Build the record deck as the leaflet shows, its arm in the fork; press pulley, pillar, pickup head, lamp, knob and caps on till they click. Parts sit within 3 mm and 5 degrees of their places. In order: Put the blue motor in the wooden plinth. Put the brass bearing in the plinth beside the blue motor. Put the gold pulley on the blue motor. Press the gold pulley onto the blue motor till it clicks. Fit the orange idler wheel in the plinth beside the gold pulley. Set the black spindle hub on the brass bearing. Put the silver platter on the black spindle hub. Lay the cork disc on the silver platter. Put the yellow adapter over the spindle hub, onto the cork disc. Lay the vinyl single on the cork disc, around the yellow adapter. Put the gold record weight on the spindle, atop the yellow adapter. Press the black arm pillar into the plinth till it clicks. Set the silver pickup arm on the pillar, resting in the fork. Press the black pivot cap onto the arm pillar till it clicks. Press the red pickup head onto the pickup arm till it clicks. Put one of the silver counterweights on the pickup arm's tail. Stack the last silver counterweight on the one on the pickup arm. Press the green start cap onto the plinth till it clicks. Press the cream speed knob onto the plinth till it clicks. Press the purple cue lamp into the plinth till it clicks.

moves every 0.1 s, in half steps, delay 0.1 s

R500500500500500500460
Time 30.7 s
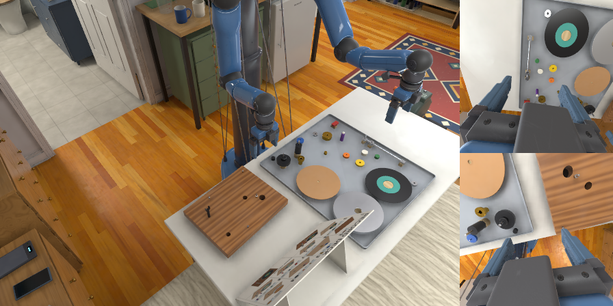C548 R519744472500600500419500441094e488707542 L645719486500600500419500441094e607685552

R507496507498496499460 L501498506493500495500
R518492520498492499460 L505496513485498490500
R533488540497486498500 L506494526482498487500
R549486556495480497500 L508492537485496490500
R560488567497476498465 L509492543489496492500
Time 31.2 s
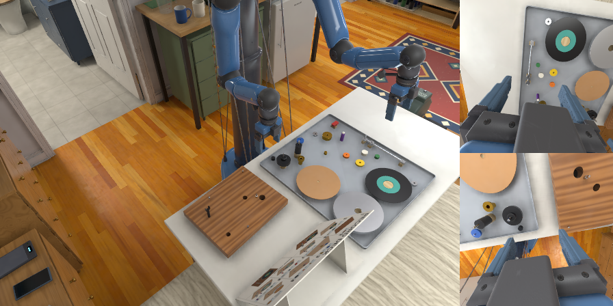C548 R525742477501600497424499435077e487707545 L646718490507599490420500440094e604690557

R566498573501472498500 L509492543490496493500
R571506572503470500500 L507494542492496494500
R575512570503470500500 L508494540495496494500
R578520567502470497500 L510494541495496494500
R577526564501472496500 L509494543495496494500
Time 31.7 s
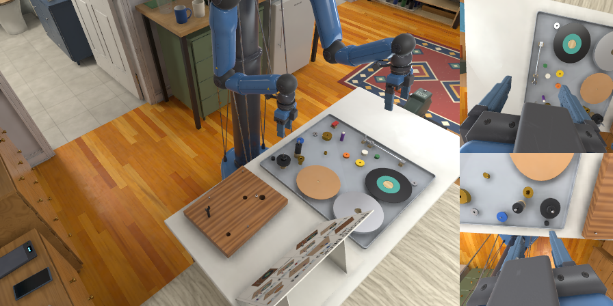C548 R544743497502600498444499417049e482706546 L649716502514597482422500437094e601697568

R577534561500472497500 L508492545495496494500
R576546556500474497500 L506492543493496493500
R559558541501480496500 L507492542491498491500
R536568525502488497500 L510492541490498490500
R518566513501494498500 L507492535490496493500
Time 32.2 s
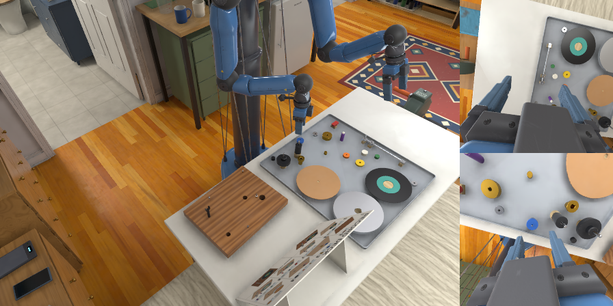C548 R562755511504600498464499407049e485707541 L651714513521594475424500435094e596702578

R507552505 L505494528493496495500
R500532500 L503496517496498495500
hold
hold
R503502500
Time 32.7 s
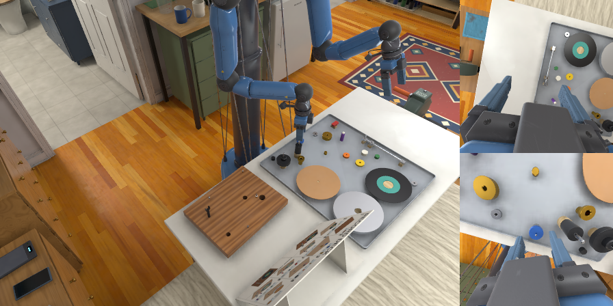C548 R563765512505600498466500406049e485707541 L652713519526592471426500433094e593704585

R503510500 L500500500
R502518501
R502526501
R500530500
R500524500
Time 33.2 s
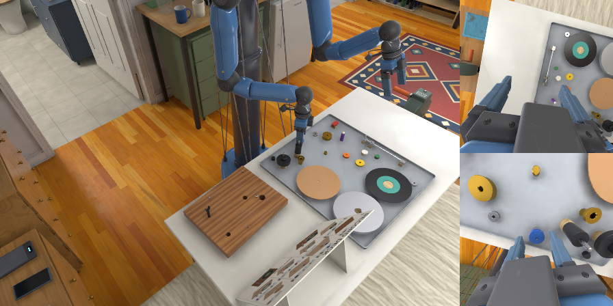C548 R564770512505600498466500406049e486707540 L652713519526592472426500433094e593704584

R500516500
R500508500
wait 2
R500500500500500500460
R500500500500500500460
R500500500500500500460
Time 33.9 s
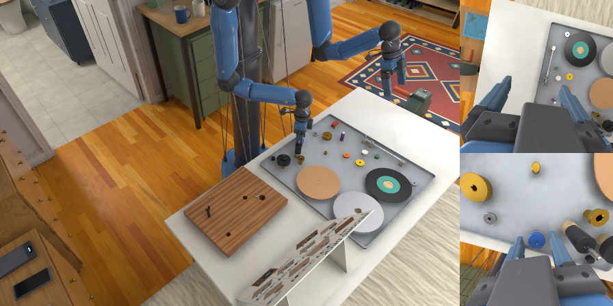C548 R564773512505600498466500406049e486707540 L652713519526592472426500433094e593704584

R500500500500500500460
R500500500500500500490
R500500500500500500490
R500496500500500500490
R500480500
R500460500
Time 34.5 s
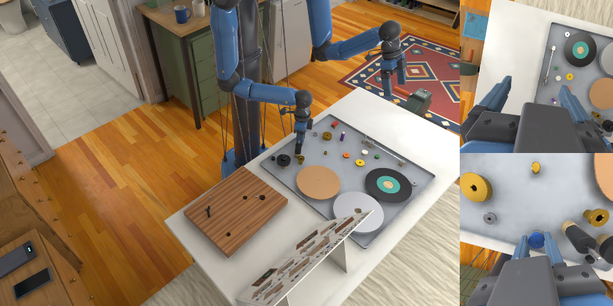C548 R564773512505600498466500406032e486707540 L652713519526592472426500433094e593704584

R499436502
R497418498
R490408483
R480406466
R468420445500504500500
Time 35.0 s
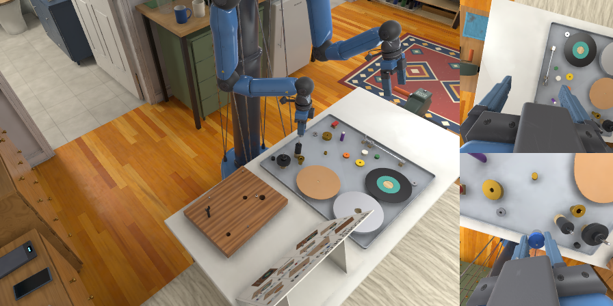C548 R563755510505600498466500406032e486707540 L652713519526592472426500433094e593704584

R456440427500506500500
R449460416498506499500
R446472410497506498500
R444486406497506500500
R444496406497506500500
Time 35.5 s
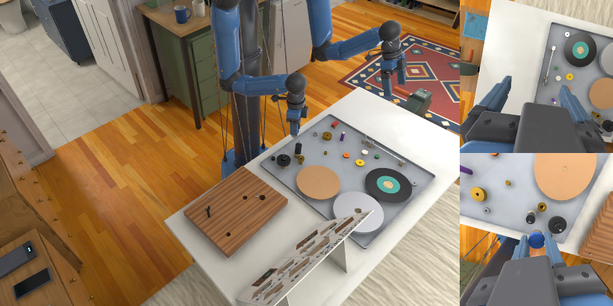C548 R551739491507600498462501408032e488707540 L652713518526592472426500433094e593704584

R444502406499506502500
R442508405500506503500
R442512405500506503500
R441514407500506503500
R442522408500506503500
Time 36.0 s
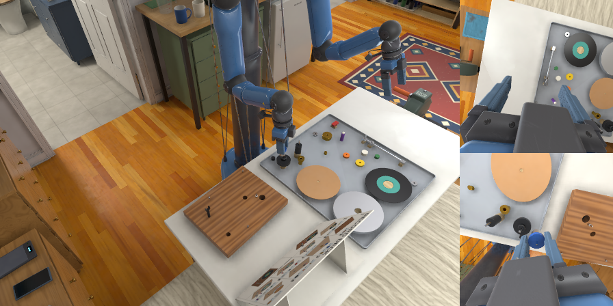C548 R535740466506600498457501410032e494707533 L652713519526592471426500433094e593704584

R446532410499506502500
R448542414499506502500
R449550420499506502500
R455554429
R463554442497504500500
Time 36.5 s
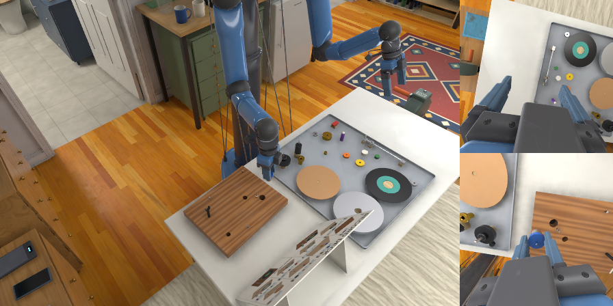C548 R521750442505600499452501412032e496705519 L652713519526592472426500433094e593704584

R476550464
R490540486
R497524498
hold
hold
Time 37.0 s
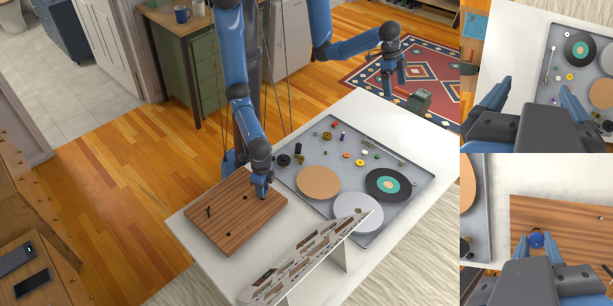C548 R516762434505600498451500413032e495703513 L652713518526592472426500433094e593704584

hold
hold
R499502502
R500504503
R500506503
R499508502
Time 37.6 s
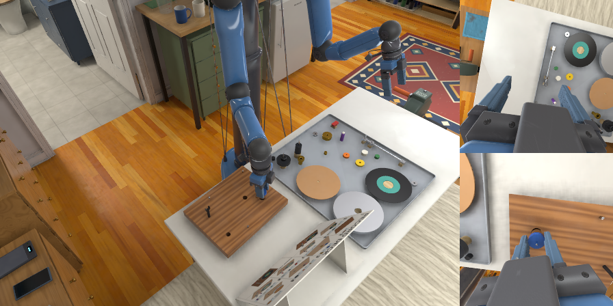C548 R515762434505600497451500413032e495703514 L652713518526592472426500433094e593704584

R499510502
R500510500
R500510500
R500508500
R500508500
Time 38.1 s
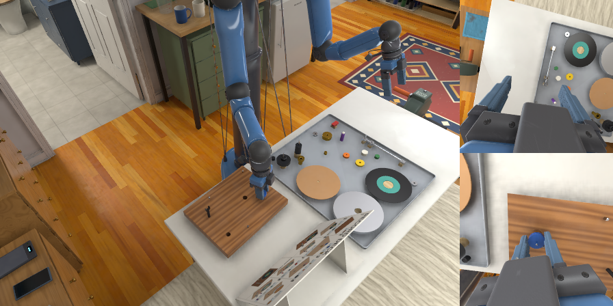C548 R515765434505600497451500413032e495703514 L652713518526592472426500433094e593704584

R500510500
R500510500
R500510500
R500510500
R500510500
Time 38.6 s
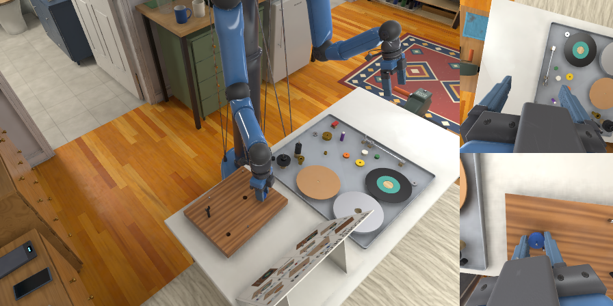C548 R515768434505600498451500413032e495703514 L652713519526592472426500433094e593704584

R499508502
R499508502
hold
hold
hold
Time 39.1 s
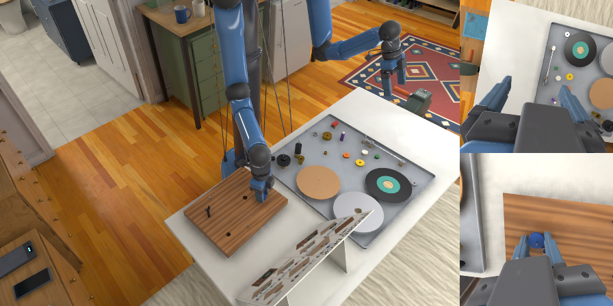C548 R515770434505600497451500413032e495703514 L652713519526592472426500433094e593704584

R500504500500500500510
hold
hold
hold
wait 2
R500498500
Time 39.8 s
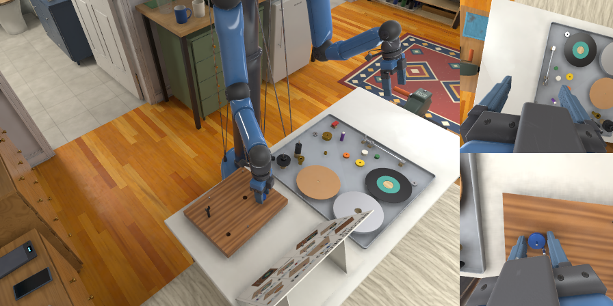C548 R515770434505600497450500413042e495703514 L652713519526592472426500433094e593704584

R502482501
R507464507
R525454527500502500500
R545452551500506500500
R559456569502508501500
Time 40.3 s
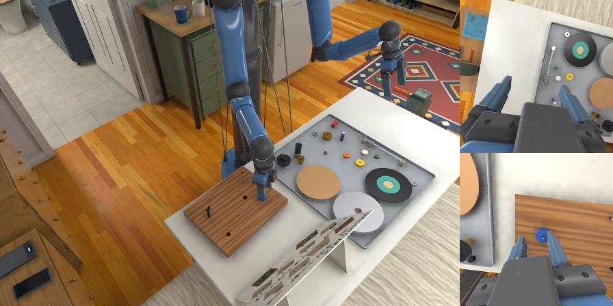C548 R519763438505600497449500414042e496704516 L652713518526592472426500433094e593704584

R568466577503508500500
R573476581501508498500
R575486582500508500500
R575492582500508500500
R575494582501508498500
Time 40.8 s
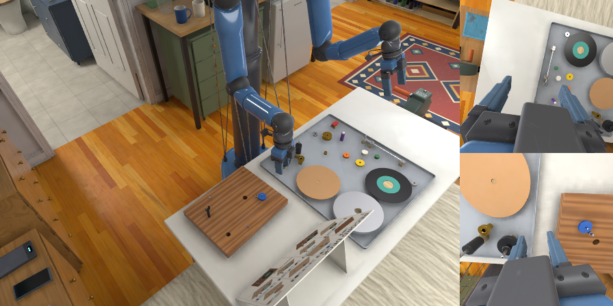C548 R538755459504600496443499418042e495706529 L652713519526592472426500433094e593704584

R576502583501508498500
R575514582503510500500
R566524573501508498500
R555534561501506498500
R532540537
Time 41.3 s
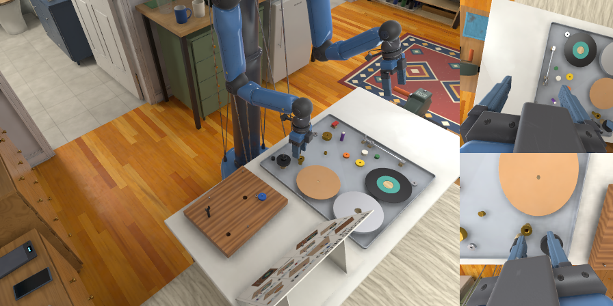C548 R557759480504600496437499422042e495707534 L652713519526592472426500433094e593704584

R512538514
R502524504
hold
hold
R500500500
R500502500500500500504
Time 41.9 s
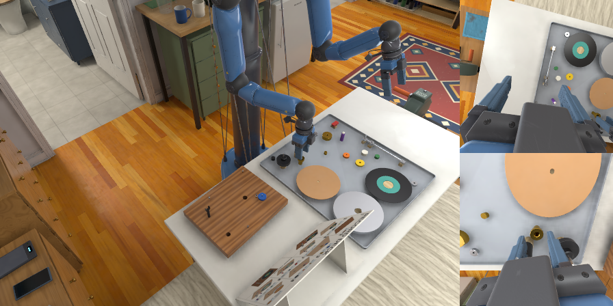C548 R560765484504600497436500423042e495707535 L652713518526592472426500433094e593704584

R500510500
R500518500500502500500
R500524500
R500526500
R500524500
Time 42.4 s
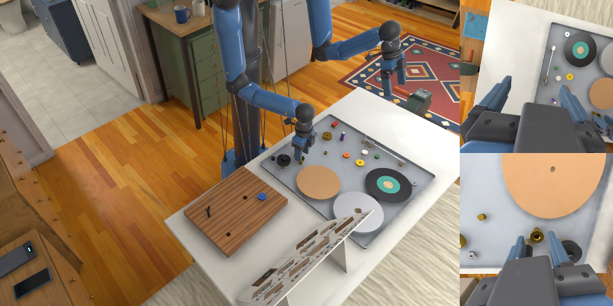C548 R560769484504600497435500424046e495707535 L652713519526592472426500433094e593704584

R500516500
R500508500
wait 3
R499500502500500500460
R499500502500500500460
R500498500500500500460
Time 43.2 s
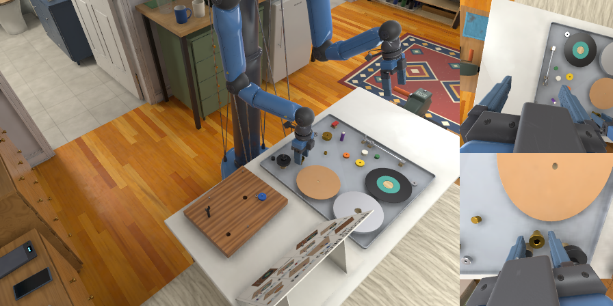C548 R560773484504600497435500424046e495707535 L652713519526592472426500433094e593704584

hold
R500500500500500500464
hold
R500490500
R500474500
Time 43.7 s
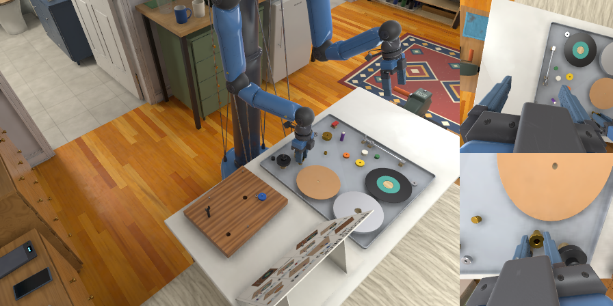C548 R560773484504600497435500424029e495707535 L652713519526592472426500433094e593704584

R498450499
R493428495500502500500
R474430482500508500500
R448450459500518500500
R430472443500526500500
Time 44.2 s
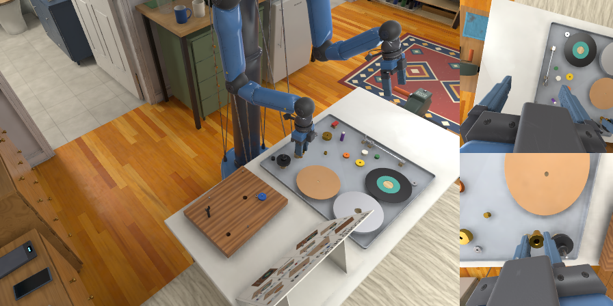C548 R558759482504600497434500425029e494707535 L652713519526592472426500433094e593704584

R420488436499530502500
R417496434499530502500
R418500432499530502500
R418500432499532502500
R418500432499532502500
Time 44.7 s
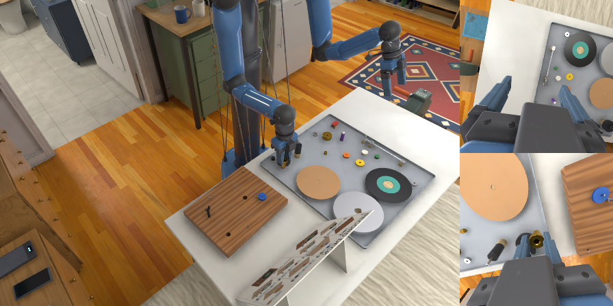C548 R537755465504600496416501445029e492707535 L652713518526592472426500433094e593704584

R417500434499530502500
R415500433499530502500
R416498431499530502500
R418498432499530502500
R422504438499528502500
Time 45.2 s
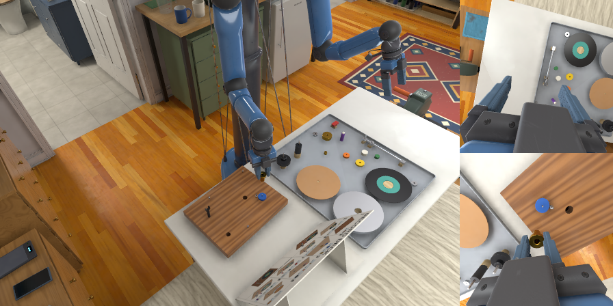C548 R514755447502600495404501471029e493706527 L652713519526592471426500433094e593704584

R428512442500526500500
R448520459500520500500
R475528480499510502500
R492526494
R498512499
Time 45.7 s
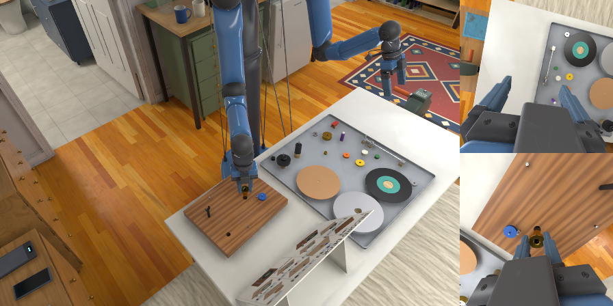C548 R499759435501600495400500491029e492704517 L652713518526592472426500433094e593704584

hold
R502500501
hold
hold
R500502500
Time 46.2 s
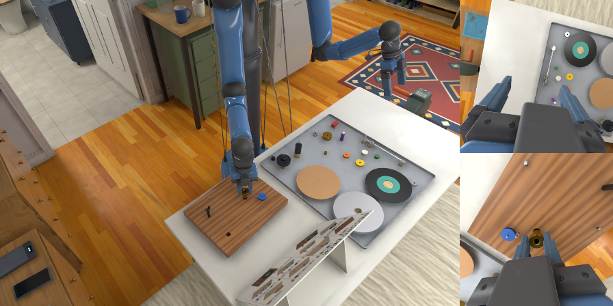C548 R499761435500600495400500491029e492704517 L652713519526592472426500433094e593704584

R500504500
R500506500
R500508500
R500510500
R500510500
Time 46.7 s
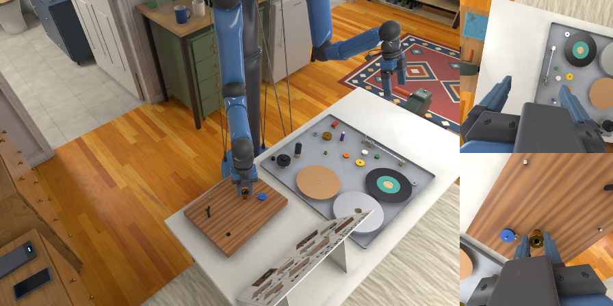C548 R499763435500600495400500491029e492704517 L652713519526592472426500433094e593704584

R500508500
R500508500
R500510500
R500510500
R500508500
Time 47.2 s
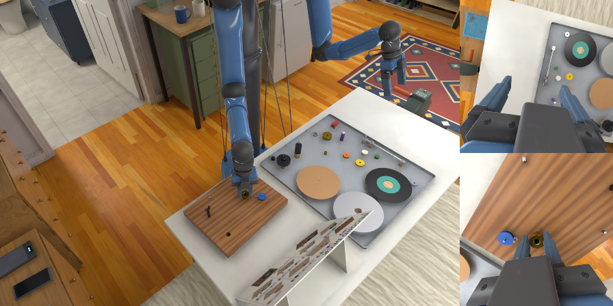C548 R499766434500600495400500491029e492704517 L652713519526592472426500433094e593704584

R500508500
R500510500
R500510500
R500508500
R500508500
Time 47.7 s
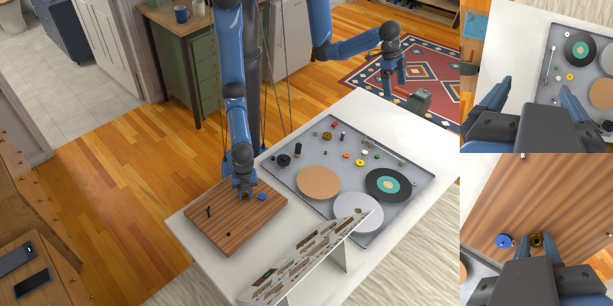C548 R498769434500600495400500491029e492704517 L652713518526592472426500433094e593704584

R500510500
R500508500
hold
hold
hold
